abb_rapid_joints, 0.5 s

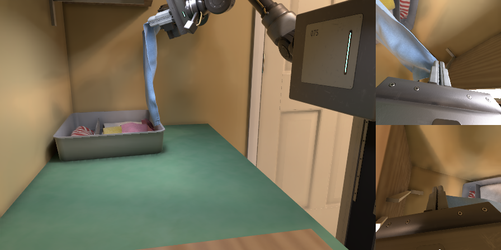R joints 150 30 -144 127 -81 -42 87, 589 -415 413, 85 -48 -21, -41 -36 -84, 2. L joints 129 -8 -103 98 -50 -40 110, 578 -189 409, 84 -50 -22, 44 36 83, 2. Torso joints 637. Base. Camera 617 674 301, -16 -96 -24, -99 16 0
T_ROB_R: MoveAbsJ [149.8,29.8,-143.6,127.2,-80.6,-41.7,87.1], vmax, fine, tool0;
T_ROB_R: g_MoveTo 1.8;
T_ROB_L: MoveAbsJ [129.1,-8.4,-103.4,97.6,-49.8,-40.3,109.8], vmax, fine, tool0;
T_ROB_L: g_MoveTo 1.9;
Set_torso [636.5];
Set_base [0.0,0.0,0.0];

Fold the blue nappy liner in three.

T_ROB_R: MoveAbsJ [147.3,29.6,-144.2,125.8,-80.2,-46.0,88.1], vmax, fine, tool0;
T_ROB_R: g_MoveTo 0.5;
T_ROB_L: MoveAbsJ [127.7,-8.5,-104.9,97.1,-47.6,-43.1,108.1], vmax, fine, tool0;
T_ROB_L: g_MoveTo 0.0;
